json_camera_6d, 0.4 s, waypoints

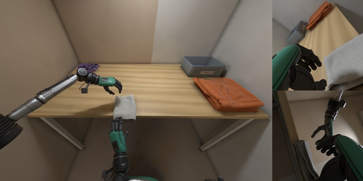R -79 203 510, 25 -30 92, -59 -80 -11, 78, tips 15 0 124, 21 93 126, 4 93 125, -13 93 122, -28 95 107. L -132 11 606, 29 60 75, -94 32 11, 30, tips 15 -24 124, 21 -69 125, 4 -70 125, -12 -70 122, -28 -72 109. Base. Head 0 34. Camera 504, 0 -75 -66
{"right": {"position": [-0.079, 0.203, 0.510], "rotation": [-0.769, 0.514, 0.379, -0.588, -0.802, -0.107], "gripper": 0.078, "thumb": [0.015, 0.000, 0.124], "index": [0.021, 0.093, 0.126], "middle": [0.004, 0.093, 0.125], "ring": [-0.013, 0.093, 0.122], "little": [-0.028, 0.095, 0.107]}, "left": {"position": [-0.132, 0.011, 0.606], "rotation": [0.173, 0.735, -0.656, -0.940, 0.322, 0.113], "gripper": 0.030, "thumb": [0.015, -0.024, 0.124], "index": [0.021, -0.069, 0.125], "middle": [0.004, -0.070, 0.125], "ring": [-0.012, -0.070, 0.122], "little": [-0.028, -0.072, 0.109]}, "base": [0.000, 0.000, 0.000], "head": [0.001, 0.602]}

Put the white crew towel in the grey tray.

{"right": {"position": [-0.072, 0.205, 0.524], "rotation": [-0.978, 0.178, 0.112, -0.198, -0.960, -0.198], "gripper": 0.078, "thumb": [0.015, 0.000, 0.124], "index": [0.021, 0.093, 0.126], "middle": [0.004, 0.094, 0.125], "ring": [-0.013, 0.093, 0.122], "little": [-0.028, 0.095, 0.107]}, "left": {"position": [-0.107, 0.018, 0.599], "rotation": [0.127, 0.722, -0.680, -0.985, 0.170, -0.003], "gripper": 0.031, "thumb": [0.015, -0.024, 0.124], "index": [0.021, -0.070, 0.125], "middle": [0.004, -0.070, 0.126], "ring": [-0.013, -0.070, 0.121], "little": [-0.028, -0.072, 0.109]}, "base": [0.000, 0.000, 0.000], "head": [0.002, 0.602]}
